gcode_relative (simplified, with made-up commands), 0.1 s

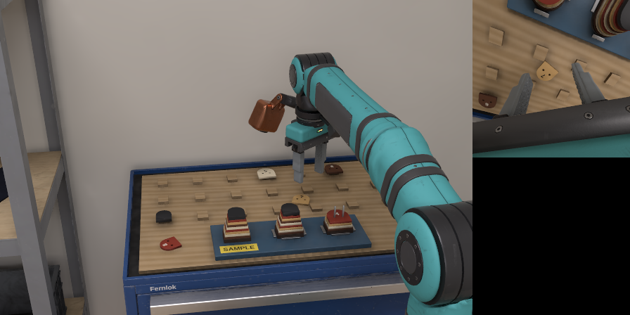R 594 276 108, 0 0 -100, -84 54 0, 57. Base. Camera -552 118 705, 86 24 -44, 27 -96 -1

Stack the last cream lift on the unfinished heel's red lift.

G91 G1 X18.8 Y18.3 Z-0.2 A-0.1 B0.0 C7.8 S56.6
